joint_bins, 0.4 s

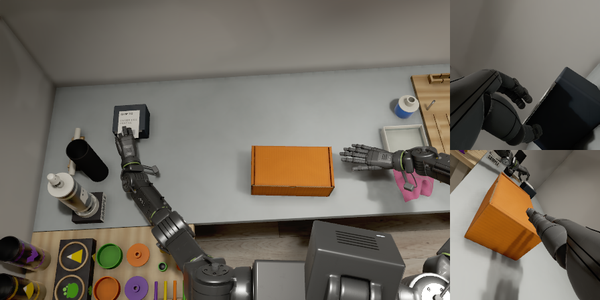R joints 93 51 -140 84 10 34 58, 505 -230 885, 8 26 -96, 30 91 28, 25, tips 47 87 63, 23 121 81, 4 129 85, -15 122 82, -34 103 71. L joints 33 24 36 27 -49 30 28, 626 579 858, 69 40 -60, -64 -5 -76, 31, tips 13 -18 104, 20 -61 105, 5 -61 105, -8 -34 56, -18 -33 51. Torso joints 791. Base. Camera -1 148 2113, 42 6 -91, 4 -100 -5

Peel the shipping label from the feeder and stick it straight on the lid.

128 128 128 128 128 128 128 78 128 128 128 128 128 128 128 128 128 128 128 128 128 128 128 135 131 131 115 130 133 120 99 128 128 128 128 128 128 128 128 128 128 128 128 128 128 128 128 128 128 128
